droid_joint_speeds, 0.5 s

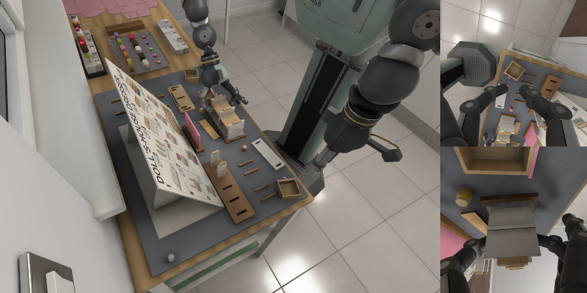R joints 93 58 -120 126 -32 -3 -20, 425 -108 859, 11 57 -82, -98 19 0, 52, tips 0 -36 135, 23 79 145, 0 33 134, -23 84 143. L joints 129 53 -123 123 -77 19 -23, 445 276 1011, 0 0 -100, 100 2 0, 16, tips 0 17 145, 23 -103 129, 0 -16 147, -23 -103 129. Torso joints 719. Base. Camera 834 341 1471, -40 -43 -81, -78 63 5

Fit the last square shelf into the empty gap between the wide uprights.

[-0.02, -0.01, 0.00, -0.01, 0.01, -0.01, -0.02, 0.71, 0.000, -0.009, 0.003, 0.000, 0.000, 0.000, 0.000, 0.015, 0.004, 0.000, -0.006, 0.003, 0.00, 0.00, 0.00, 0.00, 0.00, 0.00, 0.00, 0.87, 0.000, 0.000, 0.000, 0.000, 0.000, 0.000, 0.000, 0.000, 0.000, 0.000, 0.000, 0.000, 0.000, 0.000, 0.000, 0.000]
